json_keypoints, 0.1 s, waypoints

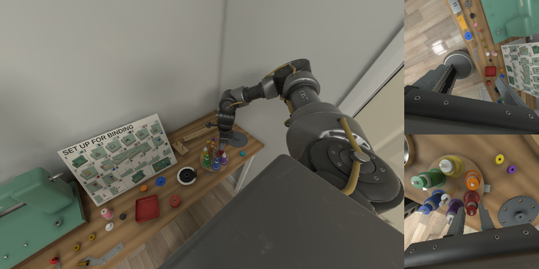R 448 -464 95, 0 0 -100, 70 -72 0, 29. L 380 280 482, 0 0 -100, 78 -62 0, 110. Base. Camera 112 -50 745, 53 -43 -73, -63 -78 0
{"right": {"points": [447.9, -463.9, 215.4, 430.7, -446.6, 95.4, 464.8, -481.6, 95.4]}, "left": {"points": [379.7, 279.7, 601.7, 430.9, 239.3, 481.8, 328.9, 320.0, 481.6]}, "base": [0.0, 0.0, 0.000]}

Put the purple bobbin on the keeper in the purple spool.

{"right": {"points": [448.0, -464.0, 221.4, 430.7, -446.6, 101.4, 464.8, -481.6, 101.4]}, "left": {"points": [380.1, 279.4, 601.6, 430.9, 238.6, 481.6, 329.7, 320.2, 481.5]}}
